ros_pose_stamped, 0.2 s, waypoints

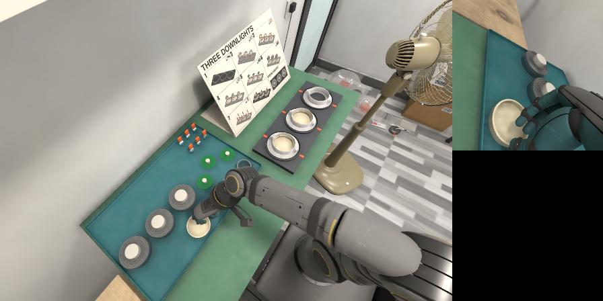R 387 123 60, 0 0 -100, 65 76 -1, 14, tips 12 26 104, 20 52 106, 6 53 105. Base. Camera 234 185 688, 34 -38 -86, -80 -60 -5
pose: {position: {x: 0.3874, y: 0.1225, z: 0.0599}, orientation: {x: -0.346, y: -0.938, z: 0.003, w: 0.001}}
gripper: {position: 0.0138}
thumb: {thumb_x: 0.0124, thumb_y: 0.0261, thumb_z: 0.1043}
index: {index_x: 0.0201, index_y: 0.0523, index_z: 0.1057}
middle: {middle_x: 0.0057, middle_y: 0.0525, middle_z: 0.1054}
base: {forward: 0.0000, left: 0.0000, turn_left: 0.000}

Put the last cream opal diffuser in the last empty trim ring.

pose: {position: {x: 0.3874, y: 0.1254, z: 0.0452}, orientation: {x: -0.347, y: -0.938, z: 0.000, w: 0.000}}
gripper: {position: 0.0141}
thumb: {thumb_x: 0.0123, thumb_y: 0.0259, thumb_z: 0.1044}
index: {index_x: 0.0209, index_y: 0.0519, index_z: 0.1054}
middle: {middle_x: 0.0057, middle_y: 0.0527, middle_z: 0.1055}
base: {forward: 0.0002, left: -0.0001, turn_left: 0.000}
